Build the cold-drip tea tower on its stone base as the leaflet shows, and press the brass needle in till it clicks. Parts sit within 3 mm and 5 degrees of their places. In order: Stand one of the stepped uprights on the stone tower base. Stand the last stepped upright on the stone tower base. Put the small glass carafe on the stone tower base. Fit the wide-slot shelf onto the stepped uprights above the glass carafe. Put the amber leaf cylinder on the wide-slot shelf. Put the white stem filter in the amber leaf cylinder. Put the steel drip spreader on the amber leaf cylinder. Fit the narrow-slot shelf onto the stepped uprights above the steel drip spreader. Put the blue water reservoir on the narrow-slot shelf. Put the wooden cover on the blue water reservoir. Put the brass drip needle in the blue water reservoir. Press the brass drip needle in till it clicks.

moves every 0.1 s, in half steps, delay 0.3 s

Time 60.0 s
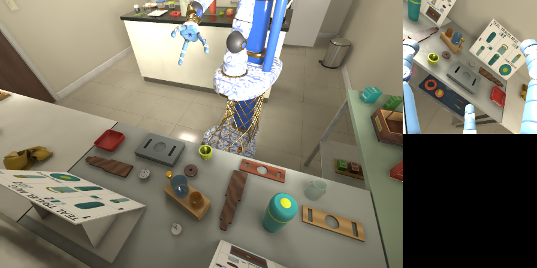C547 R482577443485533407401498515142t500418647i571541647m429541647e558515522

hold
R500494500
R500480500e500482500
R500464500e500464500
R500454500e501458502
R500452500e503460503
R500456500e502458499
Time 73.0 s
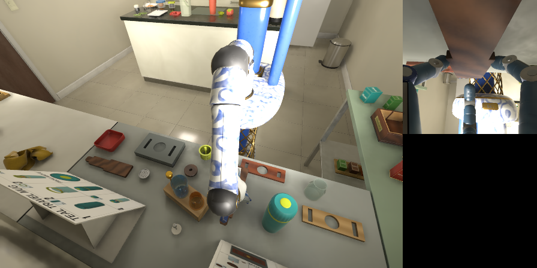C547 R521651332527579555435473571055t500460647i534522647m477513644e515551360

R501414552468480503500
R501418552470478502500
R499422553472478502500
R497426551472476502500
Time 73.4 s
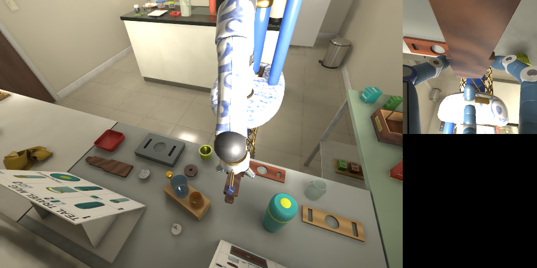C547 R521633341518591537427487567055t500460647i534522647m477513644e519522379

R496432553472474502500
R495436551474474502500
R493442550476472501500
R491448548478470499500i491486496
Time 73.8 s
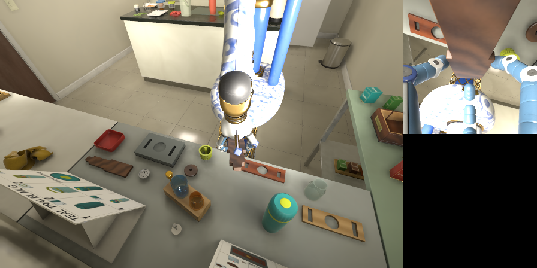C547 R521616352512598517417500556055t500460647i534522647m477513644e526505404

R486454544480470499500
R484460541480470499500
R483468539482468499500
R481474537483466496500
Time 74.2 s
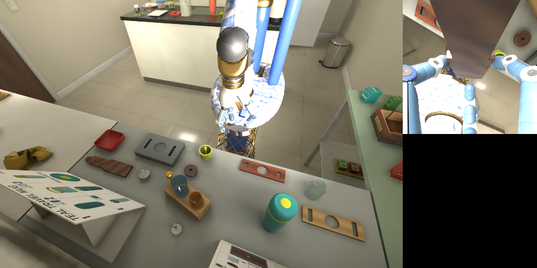C547 R520605361509600501408508539055t500460647i534522647m477513644e535499429

R477480534485466496500
R474486532487464496500
R474492528489464495500
R473496524491464495500
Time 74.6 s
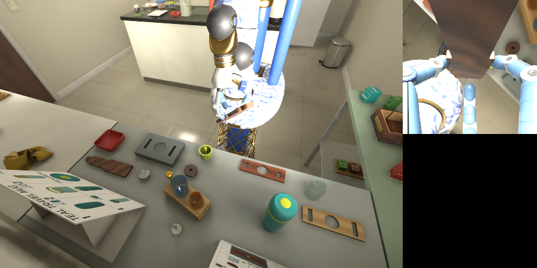C547 R517597371513598486402515511055t500460647i535522647m477513644e541499444

R473500522493464495500
R471504520495464495500
R468506517497462494500
R470508514499462494500
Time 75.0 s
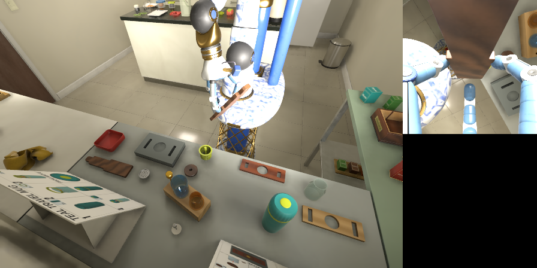C547 R513595376521596481403518486055t500460647i535522647m477513644e541500448

R469510512499462492500
R469510512501464492500
R469510510503464493500
R469510509503462493500
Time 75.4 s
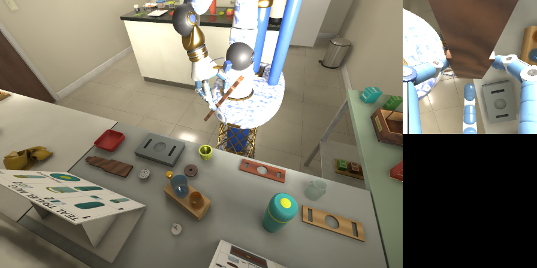C547 R506596381532594485413522456055t500460647i535522647m477513644e536499441

R469512507503462493500
R471512506503464493500
R471512506505464493500
R470512504507464493500
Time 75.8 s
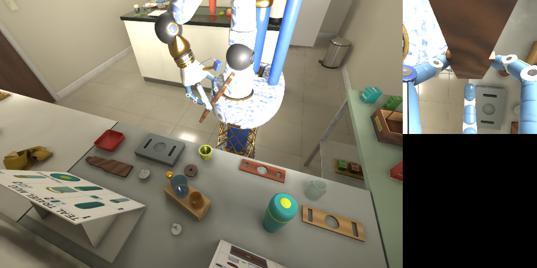C547 R500598384541591495431528433055t500460647i535522647m477513644e529499429

R470512502507464493500
R470512502507462493500
R472512504507462493500
R472512502507464493500
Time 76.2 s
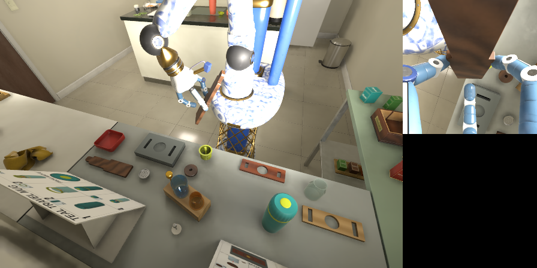C547 R493600385545589510453533418055t500460647i535522647m477513644e522501418

R472510502507464493500
R472510502507462493500
R472512500507462495500
R472512500507464495500
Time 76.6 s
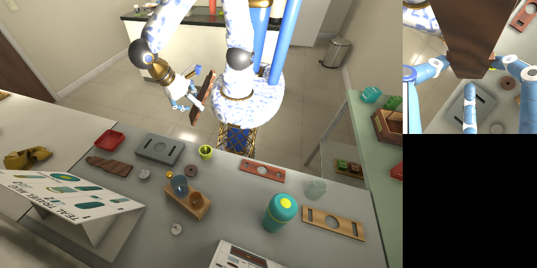C547 R487602386545585527480539410055t500460647i535522647m477513644e515506408

R472512500507464495500
R472512500507464495500
R472512500509462495500
R472510500507462495500
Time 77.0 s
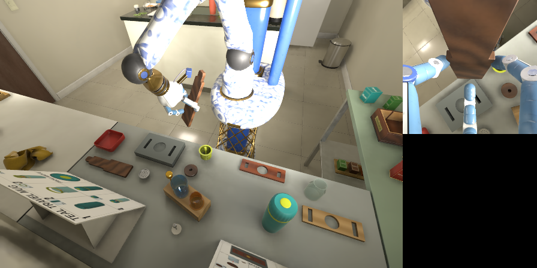C547 R480605387540581543508544411055t500460647i535522647m477513644e511510400

R472510500508462497500
R472512502508464497500
R472512500507462495500
R472510500507462495500
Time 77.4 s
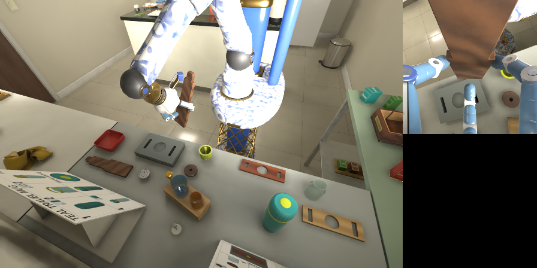C547 R473607388529576558534548419055t500460647i535522647m477513644e508515394

R472510502508462497500
R474510502508464497500
R472510500507462495500
R472510500507462495500
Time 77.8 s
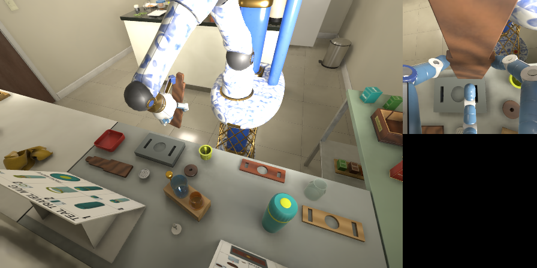C547 R466610388515572568557550435055t500460647i535522647m477513644e507518390

R472512502508462497500
R472510502508462497500
R474510500506462497500
R474512500505462495500
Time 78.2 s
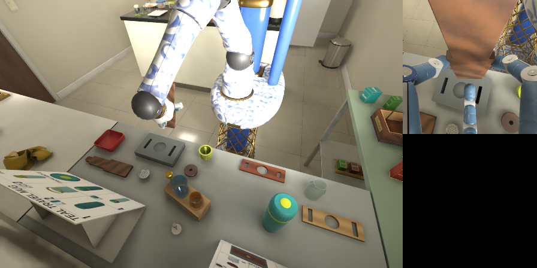C547 R460612389498568573575550456055t500460647i535522647m477513644e507519388

R472512502505462495500
R472512502506462497500
R472512502506462497500
R474512502505462495500
